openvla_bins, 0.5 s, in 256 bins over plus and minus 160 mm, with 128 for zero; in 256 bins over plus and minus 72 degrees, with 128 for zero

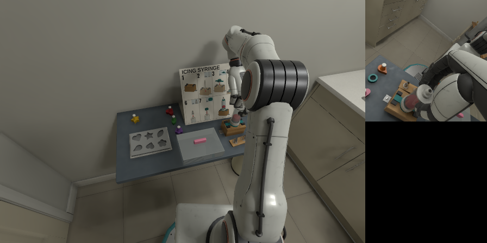R 270 -65 771, 2 64 77, 26 74 -62, 38, tips 21 34 176, 34 93 179, 9 93 178, -14 61 80, -31 59 72. Base. Head 2 50. Camera 719, 0 -65 -76

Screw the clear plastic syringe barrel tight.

127 128 129 128 187 197 43 128 128 128 128 128 128 128 128 128 128 128 128 128 128 128 128 128 128 128 128
